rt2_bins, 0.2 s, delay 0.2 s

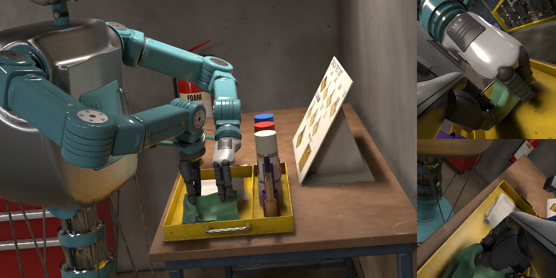R 366 -69 61, 6 -24 -97, -25 94 -25, 0, tips 14 36 125, 22 50 125, 5 51 126. L 441 -49 62, 6 -23 -97, -24 94 -24, 0, tips 16 -36 125, 22 -50 126, 4 -50 125. Base. Camera 923 -1385 595, -34 90 -27, 94 32 -12

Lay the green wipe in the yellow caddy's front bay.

0 125 142 121 119 127 128 255 128 128 128 128 128 128 128 128 128 124 142 121 120 126 128 255 128 128 128 128 128 128 128 128 128 128 128 128
